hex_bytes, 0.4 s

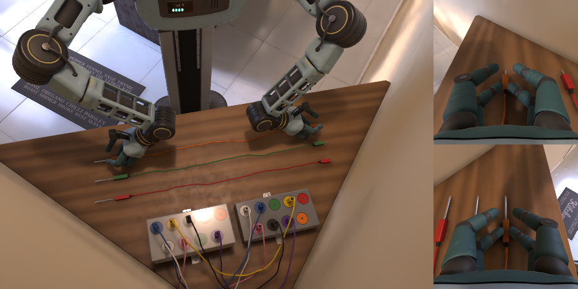R -258 878 360, -70 70 -14, -20 0 98, 21, tips 19 -19 131, 19 19 131, -19 11 129, -19 -11 129. L 353 876 484, 87 47 17, 20 0 -98, 22, tips 19 19 131, 19 -19 131, -19 -12 130, -19 11 129. Base. Camera 906, 5 91 42, 100 -5 0

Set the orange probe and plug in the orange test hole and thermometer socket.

9007FA66B80569B9ACCE680080080080080080080080080080080080097380C6C6893689663CDB800800800800800800800800800800800800800800800
